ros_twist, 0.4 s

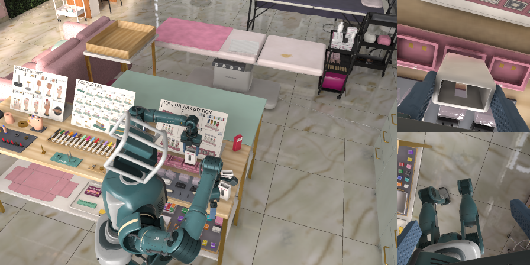R 311 -166 390, 0 0 -100, 0 -100 0, 110. L 349 430 118, 0 0 -100, 87 -49 0, 63. Base. Camera 68 -1023 1466, 17 76 -63, 98 -19 4

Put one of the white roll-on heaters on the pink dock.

right_twist: {linear: {x: 0.000, y: 0.000, z: 0.000}, angular: {x: 0.00, y: 0.00, z: 0.00}}
right_gripper: {position: 0.110}
left_twist: {linear: {x: -0.003, y: 0.000, z: -0.011}, angular: {x: 0.01, y: -0.02, z: -0.02}}
left_gripper: {position: 0.055}
cmd_vel: {linear: {x: 0.000, y: 0.000}, angular: {z: 0.000}}
